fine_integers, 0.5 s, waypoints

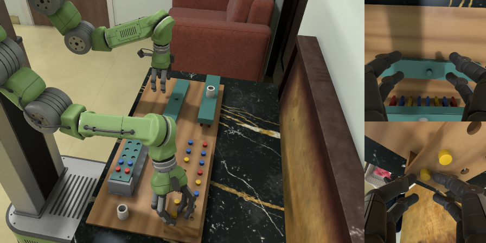R 595 -329 807, 27 -32 -91, 77 64 0, 23, tips 18 -20 146, 18 19 147, -18 20 146, -18 -19 146. L 426 223 823, 0 0 -100, 0 100 0, 71, tips 18 43 146, 18 -43 146, -18 -43 146, -18 43 146. Base. Camera 668 -792 1597, -11 72 -69, 98 18 4
59534,-32916,80720,11569,24758,-2563,2295,1842,-1967,14648,1842,1929,14662,-1842,1992,14618,-1842,-1899,14617,42622,22283,82322,3,-31400,-45,7058,1842,4346,14622,1842,-4312,14635,-1842,-4340,14636,-1842,4319,14625,0,0,0

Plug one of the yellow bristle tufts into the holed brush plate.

59660,-32886,80489,11562,24757,-2565,899,1842,-1305,14649,1842,1307,14666,-1842,1312,14620,-1842,-1271,14621,42610,22279,82331,3,-31400,-43,7096,1842,4431,14625,1842,-4342,14636,-1842,-4416,14637,-1842,4351,14626,7,2,1
